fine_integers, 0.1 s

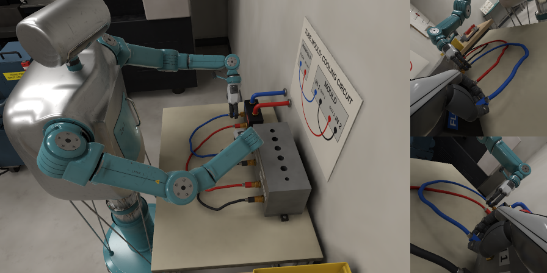R 516 36 60, 2 9 -100, 0 100 9, 12, tips 17 32 124, 22 59 126, 5 59 125. L 515 249 60, 2 -9 -100, 0 100 -9, 13, tips 16 -32 124, 22 -58 125, 4 -60 125. Base. Camera 396 -700 921, -1 69 -72, 100 -5 -6
51609,3589,6000,-57,31154,1381,1198,1687,3192,12413,2190,5880,12560,459,5901,12466,51521,24942,6004,-53,31154,-1345,1253,1587,-3162,12408,2160,-5814,12476,439,-6016,12459,0,0,0

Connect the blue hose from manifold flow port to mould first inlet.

51883,3592,6009,-29,31119,1379,24,1898,5838,11334,2006,4326,11958,392,5241,12224,51694,24965,5989,-72,31135,-1337,11,1798,-5622,11440,2016,-4221,11822,399,-5174,12120,7,1,-1
